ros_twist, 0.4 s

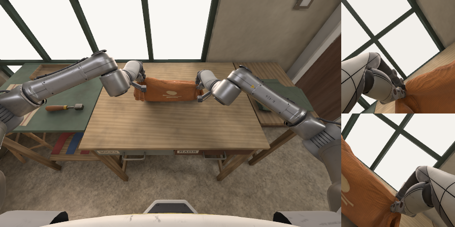R 695 -138 948, 47 12 -88, 85 21 48, 0, tips 17 42 136, 20 58 136, 8 56 137, -11 51 132. L 694 140 997, 47 -7 -88, -87 12 -48, 0, tips 17 -43 135, 26 -55 136, 6 -54 136, -11 -51 131. Base. Head 0 53. Camera 131 0 1453, 60 0 -80, 0 -100 0

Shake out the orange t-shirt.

right_twist: {linear: {x: -0.080, y: 0.001, z: -0.082}, angular: {x: -0.07, y: 0.36, z: -0.10}}
right_gripper: {position: 0.000}
right_thumb: {thumb_x: 0.000, thumb_y: 0.000, thumb_z: 0.000}
right_index: {index_x: 0.000, index_y: 0.000, index_z: 0.000}
right_middle: {middle_x: 0.000, middle_y: 0.000, middle_z: 0.000}
right_ring: {ring_x: 0.000, ring_y: 0.000, ring_z: 0.000}
left_twist: {linear: {x: -0.093, y: -0.002, z: -0.096}, angular: {x: 0.06, y: 0.37, z: 0.00}}
left_gripper: {position: 0.000}
left_thumb: {thumb_x: 0.000, thumb_y: 0.000, thumb_z: 0.000}
left_index: {index_x: 0.000, index_y: 0.000, index_z: 0.000}
left_middle: {middle_x: 0.000, middle_y: 0.000, middle_z: 0.000}
left_ring: {ring_x: 0.000, ring_y: 0.000, ring_z: 0.000}
cmd_vel: {linear: {x: 0.000, y: 0.000}, angular: {z: 0.000}}
head: {pan: 0.00, tilt: 0.00}
